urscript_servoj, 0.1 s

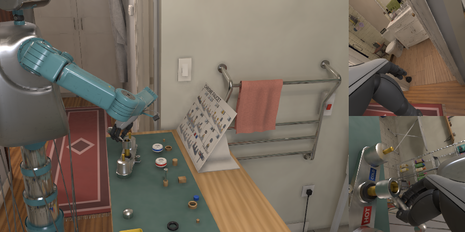R joints 54 32 -74 81 99 -102 -154, 330 -154 109, -13 40 -91, -97 -23 3, 13, tips 16 32 124, 24 60 126, 7 61 125. L joints 49 79 -80 131 23 -62 83, 372 335 162, 0 0 -100, -98 -20 0, 96, tips 15 12 123, 21 -106 124, 4 -106 125. Torso joints 481. Base. Camera -210 -1383 780, 52 76 -39, 83 -55 2
servoj([0.9421, 0.5574, -1.2909, 1.4093, 1.7325, -1.7785, -2.6879]) # right
rq_move(220) # right
set_thumb([0.016, 0.032, 0.124]) # right
set_index([0.024, 0.060, 0.126]) # right
set_middle([0.007, 0.061, 0.125]) # right
servoj([0.8516, 1.3721, -1.3885, 2.2810, 0.4043, -1.0829, 1.4483]) # left
rq_move(0) # left
set_thumb([0.015, 0.012, 0.123]) # left
set_index([0.021, -0.106, 0.124]) # left
set_middle([0.004, -0.106, 0.125]) # left
set_torso([0.481])
set_base([0.000, 0.000, 0.0000])

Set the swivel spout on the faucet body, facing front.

servoj([0.9360, 0.5541, -1.2936, 1.3983, 1.7256, -1.7731, -2.6983]) # right
rq_move(255) # right
set_thumb([0.018, 0.053, 0.117]) # right
set_index([0.022, 0.049, 0.121]) # right
set_middle([0.006, 0.051, 0.121]) # right
set_base([0.000, 0.000, -0.0001])
